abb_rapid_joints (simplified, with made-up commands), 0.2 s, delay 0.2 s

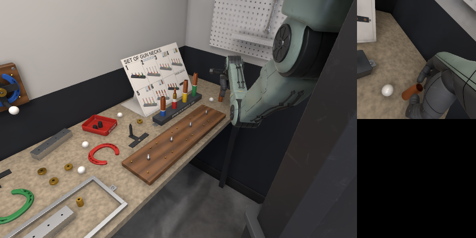R joints 9 34 73 -5 -70 8, 790 -114 49, 0 0 -100, 96 -29 0, 18, tips 22 30 128, 23 83 130, 8 52 89, -13 48 79. Torso joints 680. Base. Camera -289 299 644, 81 -13 -57, -12 -99 5
MoveAbsJ [9.4,33.6,73.1,-4.8,-69.7,7.8], v10, fine, tool0;
g_MoveTo 18.1;
Set_thumb [22.1,30.3,128.4];
Set_index [23.0,82.7,130.5];
Set_middle [7.9,52.2,89.4];
Set_ring [-13.5,48.1,79.3];
Set_torso [679.8];
Set_base [0.0,0.0,0.0];

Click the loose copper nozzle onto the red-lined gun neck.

g_MoveTo 9.9;
Set_thumb [22.1,35.3,128.4];
Set_index [24.0,75.3,130.5];
Set_middle [8.0,52.2,89.5];
Set_ring [-13.5,48.8,78.9];
